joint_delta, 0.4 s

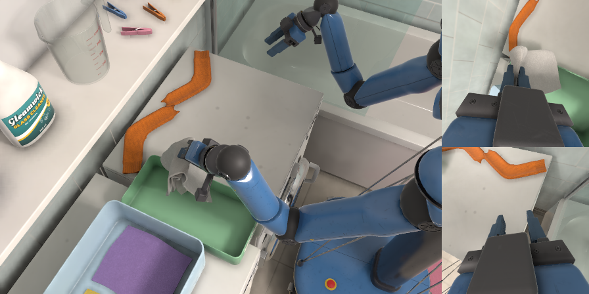R joints 26 25 121 36 -111 -29, 574 -321 998, 62 31 -72, 44 -90 0, 47. L joints 9 37 120 24 -112 -78, 633 224 1086, 68 -26 -69, -74 -16 -66, 11. Torso joints 569. Base. Camera 342 693 1995, 20 -49 -85, -93 -38 0

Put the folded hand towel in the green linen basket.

R501500500500500500500 L575544405615501360495 B500500500
